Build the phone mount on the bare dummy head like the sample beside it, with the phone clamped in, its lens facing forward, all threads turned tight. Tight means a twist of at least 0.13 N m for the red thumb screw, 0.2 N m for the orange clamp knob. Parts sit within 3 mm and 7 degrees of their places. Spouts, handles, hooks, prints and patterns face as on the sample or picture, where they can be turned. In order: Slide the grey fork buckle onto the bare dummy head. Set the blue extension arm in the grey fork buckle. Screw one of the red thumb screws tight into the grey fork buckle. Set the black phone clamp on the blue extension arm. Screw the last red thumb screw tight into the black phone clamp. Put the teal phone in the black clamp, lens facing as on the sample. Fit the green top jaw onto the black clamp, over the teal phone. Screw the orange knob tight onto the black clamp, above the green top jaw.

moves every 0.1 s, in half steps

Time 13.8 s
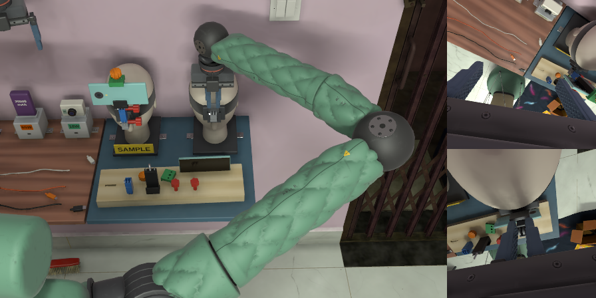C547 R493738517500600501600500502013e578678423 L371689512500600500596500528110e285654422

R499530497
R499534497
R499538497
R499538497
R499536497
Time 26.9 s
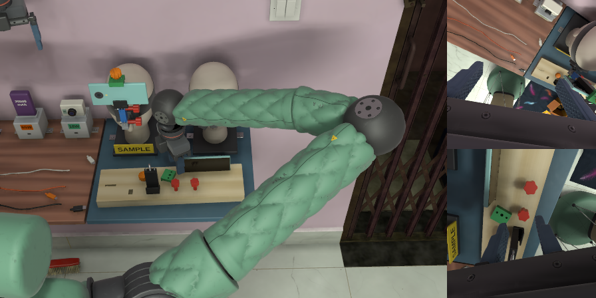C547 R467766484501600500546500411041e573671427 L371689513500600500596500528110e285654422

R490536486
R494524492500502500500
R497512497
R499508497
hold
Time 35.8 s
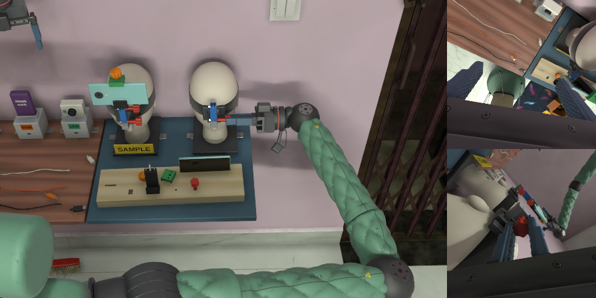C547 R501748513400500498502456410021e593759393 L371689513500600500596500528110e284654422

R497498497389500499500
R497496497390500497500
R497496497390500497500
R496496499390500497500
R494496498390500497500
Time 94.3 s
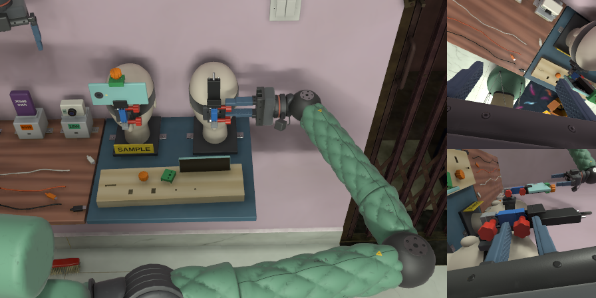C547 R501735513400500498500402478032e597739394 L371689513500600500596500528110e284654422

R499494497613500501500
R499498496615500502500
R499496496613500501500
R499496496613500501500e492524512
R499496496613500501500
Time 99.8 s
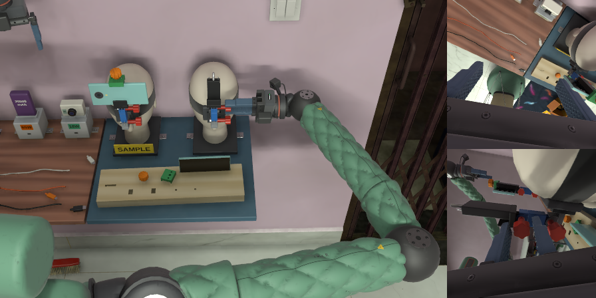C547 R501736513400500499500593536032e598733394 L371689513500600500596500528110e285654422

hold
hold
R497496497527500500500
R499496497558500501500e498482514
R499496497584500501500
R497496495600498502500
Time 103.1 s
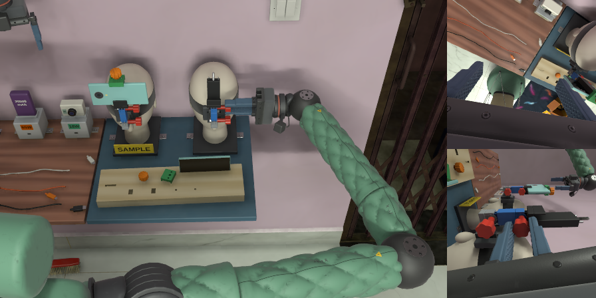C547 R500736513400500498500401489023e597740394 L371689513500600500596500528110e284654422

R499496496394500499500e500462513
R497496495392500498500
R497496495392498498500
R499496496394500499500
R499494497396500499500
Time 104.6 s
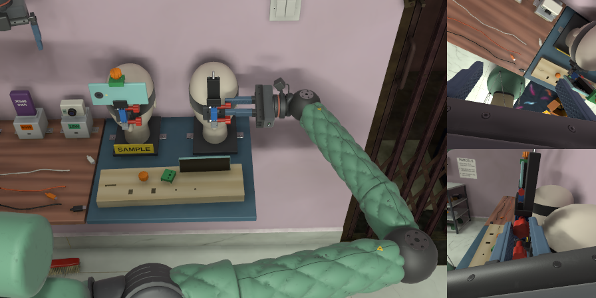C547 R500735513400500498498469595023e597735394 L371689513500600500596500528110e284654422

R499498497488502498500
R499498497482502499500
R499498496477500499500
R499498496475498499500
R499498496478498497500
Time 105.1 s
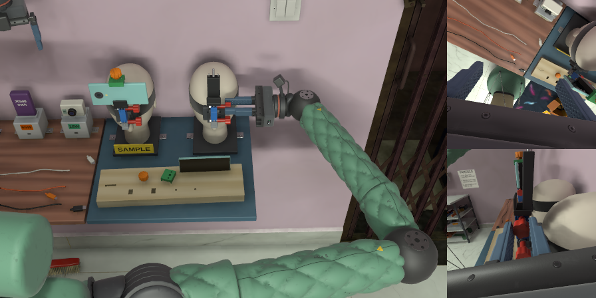C547 R500735513400499499499488599023e597735394 L371689513500600500596500528110e284653422

R497498495482500499500
R499498496486500498500
R500498494490498497500
R500498494492498498500
R499500496492498498500
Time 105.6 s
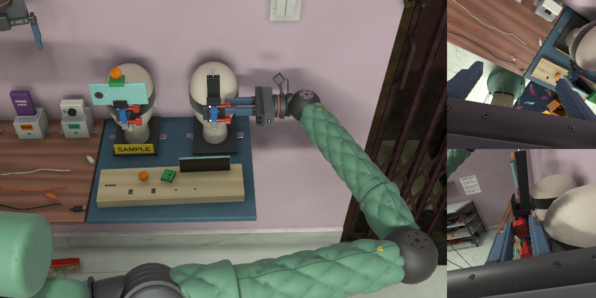C547 R500735513400499499499498600023e597735394 L371689513500600500596500528110e284653422

R499500496492498500500
R497500495490500499500
R497498495490500497500
R500498494492498498500
R500500494492498498500
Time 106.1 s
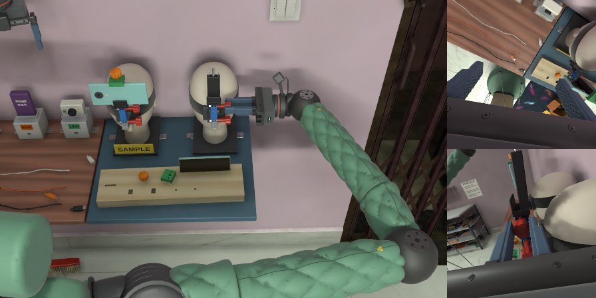C547 R500735514400499499499505600023e597735394 L371689513500600500596500528110e284653422

R498500493490498497500
R499496496502500501500
hold
hold
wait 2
R499496496498500499500
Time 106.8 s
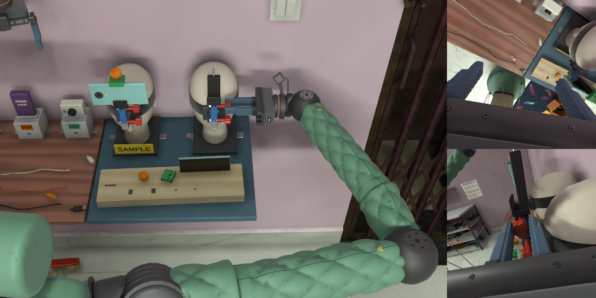C547 R501735514400499500500505600023e597735394 L371689513500600500596500528110e284653422

hold
R500496494506500500500
R499498491515500500514
R498498493513500500500
R499496496
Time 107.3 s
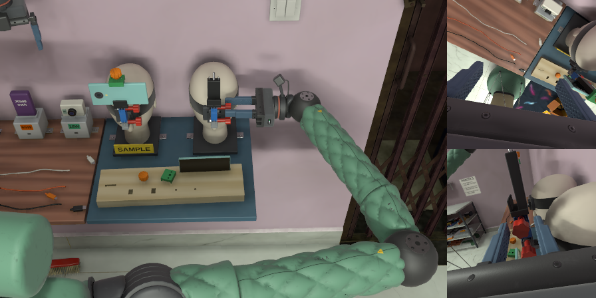C547 R501735513400499500500498600037e597736393 L371689513500600500596500528110e284653422

hold
hold
hold
R518496495
R538498493501500496500
R540506479502500488500
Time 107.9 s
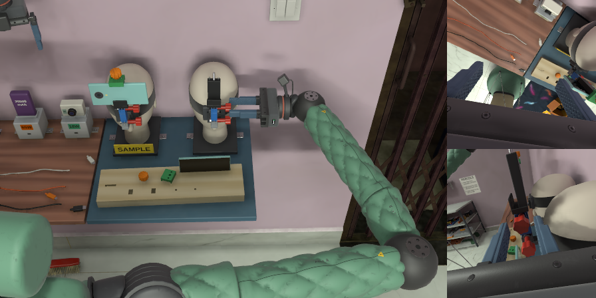C547 R505736513400500500500498600037e598738391 L371689513500600500596500528110e284653422

R531514459501500477500
R512524441500498465500
R495532427500498454495
R480534429501500448500
R473532437502500446500
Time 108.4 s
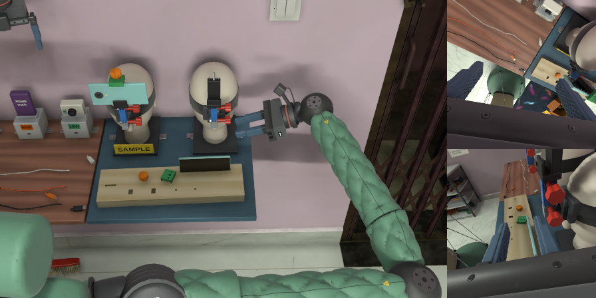C547 R508742499405530500499497600037e599747380 L371689513500600500596500528110e284654422

R468530446501500444500e504472501
R465530450501498444500e502474515
R461528457501498444500e501474530
R457526462501500444500
R455522469501500444500
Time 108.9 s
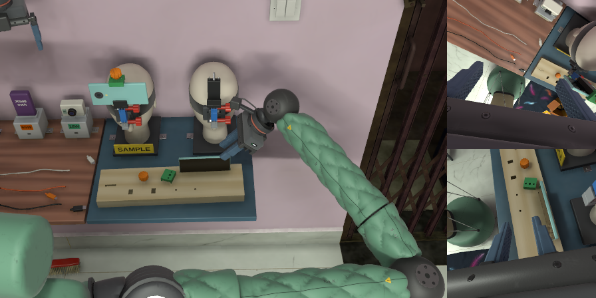C547 R499752486433574500497497600032e599741383 L371689513500600500596500528110e284654422

R453520477501498444500
R447520488499498441500
R445518502500498446500
R447514515501498448500
R454510528500500454500e443374623
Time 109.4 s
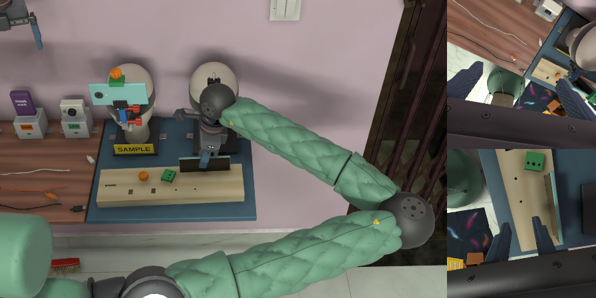C547 R484758484484599500495499600032e593716409 L371689513500600500596500528110e284654422

R459510538500500458500e432380619
R466510548501500463500
R475518555499500475500e430416591
R485524554502500488500e445438563
R495526536
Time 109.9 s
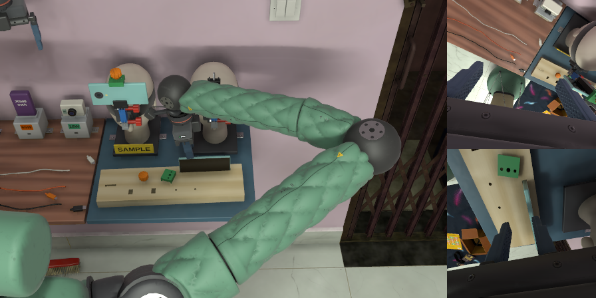C547 R476764498512599500495500600032e576690433 L371689513500600500596500527110e285653422

R500522515
R501516503
R501508498500500500500
R499502497
hold
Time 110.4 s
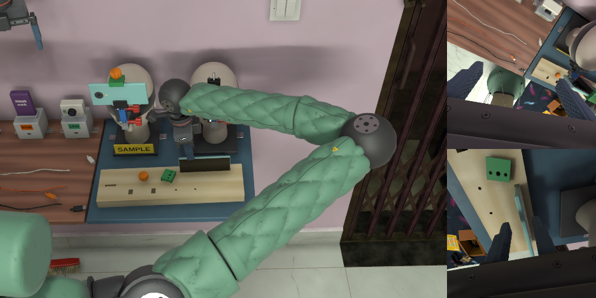C547 R476769500512599500495500600032e575690435 L371689513500600500596500528110e284653422

hold
hold
R503512499
R504528501
R504534501e490496514
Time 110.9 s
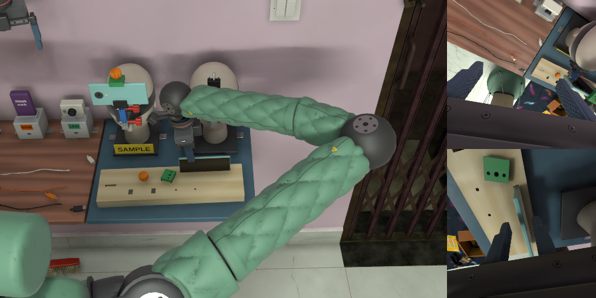C547 R477772501512599501495500600032e575691435 L371689513500600500596500528110e284653422

R503534499e488484513
R501524496e488486513
R501514496
R501508498
R501504498
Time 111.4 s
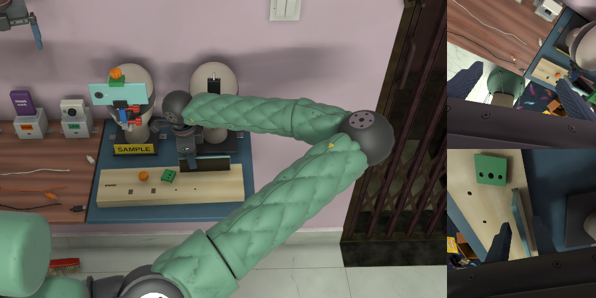C547 R477779501512599500495500600032e574689436 L371689513500600500596500528110e284653422

R501500498
hold
R499498497500500500468
hold
R499496497
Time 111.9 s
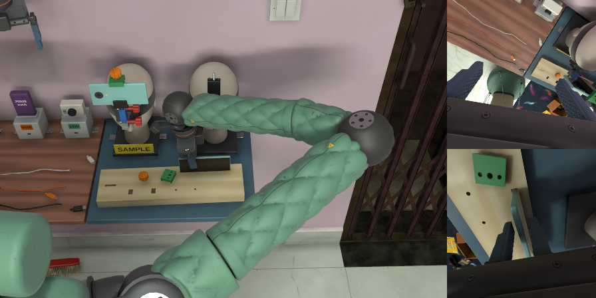C547 R477779501512599500495500600013e574690436 L371689513500600500596500528110e284653422

hold
hold
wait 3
R499476497
R499456496500498500500
R500440485500490500500
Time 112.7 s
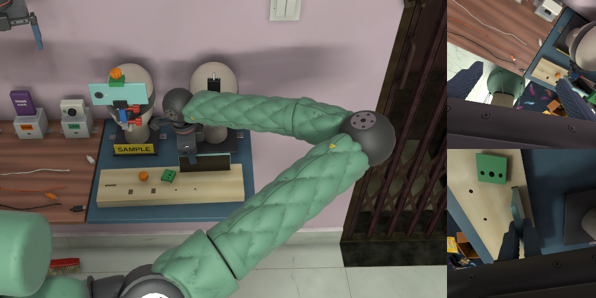C547 R478777501512599500494500600008e575689434 L371689513500600500596500528110e284653422

R501432471497476501500
R503432451495454503500e521512471
R504436434494436505500e531524459
R506440433494424505500e531530459
R508440440492418504500e528530465
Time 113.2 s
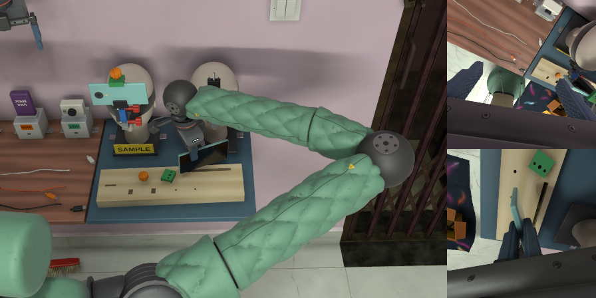C547 R479760489508600502455502590008e583694423 L371689513500600500596500528110e284653422

R510440449492416504500e522528469
R512436455494412505500
R515434465496412505500
R518430476498412506500
R520430489499412504500
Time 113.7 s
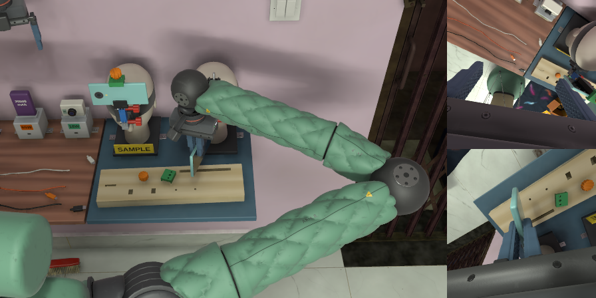C547 R482744478502600501404502528008e590702413 L371689513500600500596500528110e284653422

R521432500499412504500
R522434511501412504500
R526434518503412505500e503506499
R527436527505410506500
R527440534505412504500
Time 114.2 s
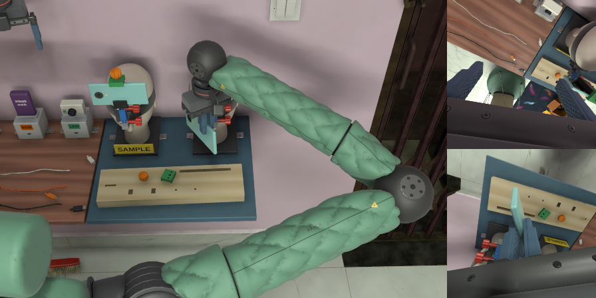C547 R490725481496600501420497440008e591704411 L371689513500600500596500528110e284653422

R527442540505416504500
R528444546507420504500
R526452550507430504500
R525458549507440504500
R520468544506454502500
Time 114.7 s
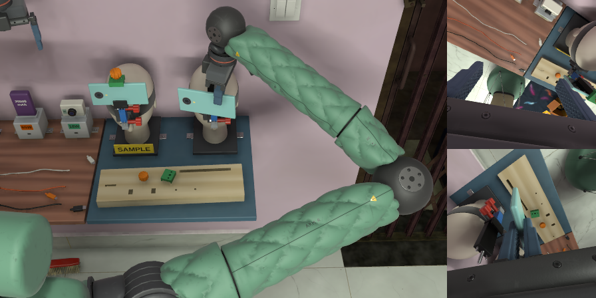C547 R498712495491600501477499403008e589699412 L371689513500600500596500528110e284653422

R515476538504466501500
R508486528504478501500
R502494520502488501500
R500498513502494501500e494498513
R500498506
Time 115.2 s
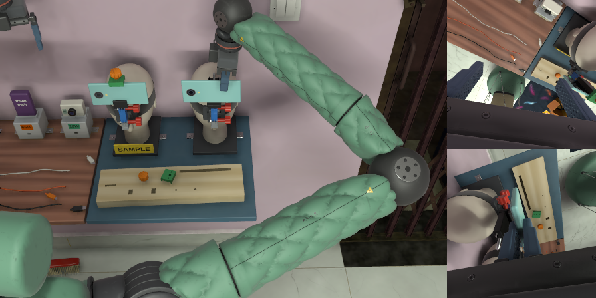C547 R500710503490600502497501400008e588695415 L371689513500600500596500528110e284653422

R499498502
hold
hold
hold
hold
R501496511499498502500
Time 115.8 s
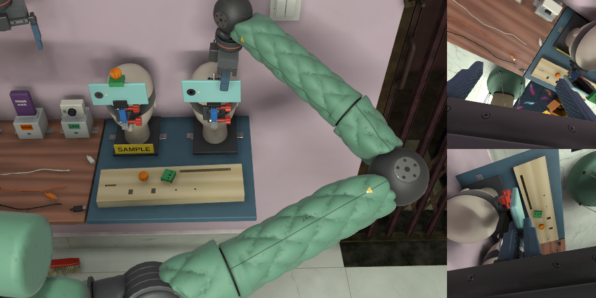C547 R500710503490599502497502400008e588696415 L371689513500600500596500528110e284653422

R503498524501496504500
R502502526500496506500
R502502521500496506500
R502502515
R501502509
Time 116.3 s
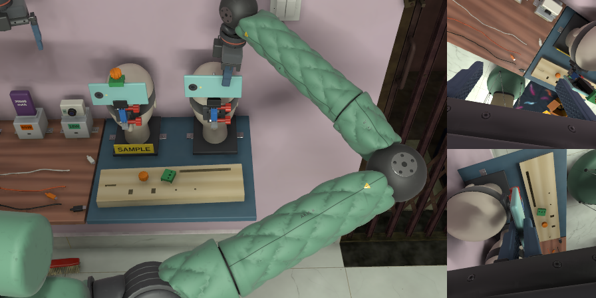C547 R501712510486599501500501400008e587695417 L371689513500600500596500528110e284653422

R499502504
R498500499
hold
hold
hold
R497496497
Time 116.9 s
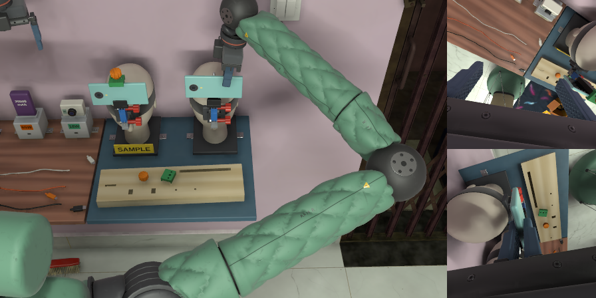C547 R502713511486599501500501400008e587695417 L371689513500600500596500528110e284653422

R497498497
R497500497
R499502497
R499504497
R499504497
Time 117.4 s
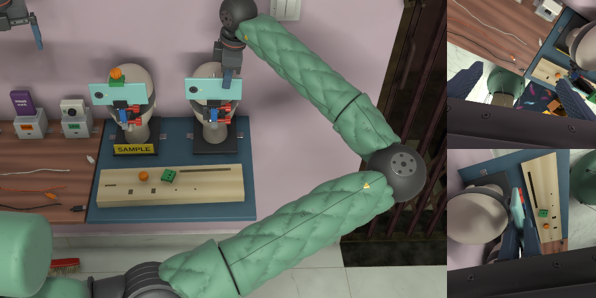C547 R501715511486599501500501400008e587695417 L371689513500600500596500528110e284653422

R499504496
R499504496
R499504497
R499504497
R499504497
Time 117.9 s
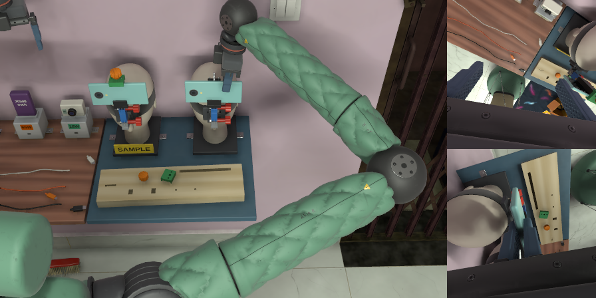C547 R501718511486599501500501400008e587696416 L371689513500600500596500528110e284653422

R497504497
R497502497
hold
hold
R499496497501498498500
R499496497501496498500
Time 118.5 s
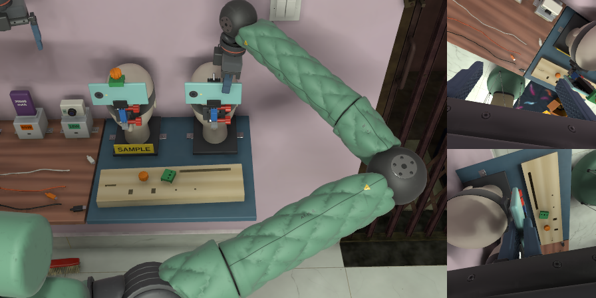C547 R501719511486599501501502400008e587696416 L371689513500600500596500528110e284653422

R497496497
hold
R497496497501500498500
hold
hold
